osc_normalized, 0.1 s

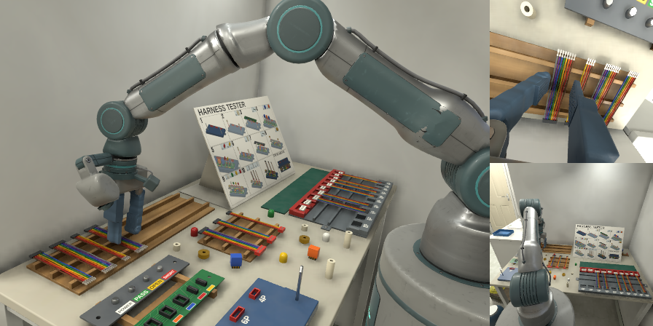R 687 200 43, 1 10 -100, 7 99 10, 37. Base. Camera 165 756 466, 38 -87 -31, -90 -42 8

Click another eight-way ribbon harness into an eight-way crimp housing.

[0.000, -0.006, 0.000, 0.000, 0.000, 0.000, 0.18, 0.000, 0.000, 0.000]
